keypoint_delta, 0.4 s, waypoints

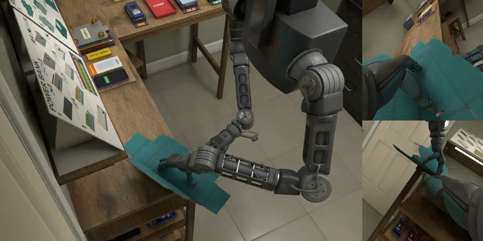R 128 1404 856, -44 81 -38, -62 -58 -52, 29, tips 55 104 74, 26 141 100, 4 154 102, -17 142 101. L -11 1296 731, -10 99 -11, 80 2 -60, 96, tips 15 13 123, 21 -104 125, 5 -108 125, -12 -108 121. Base. Camera 2110, 0 80 60, 100 0 0

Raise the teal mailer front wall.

R492458492511506510514517512t500500500i501502497m500499501r499503496 L500506500503499498503502498t500500500i500495499m499501500 B500500500
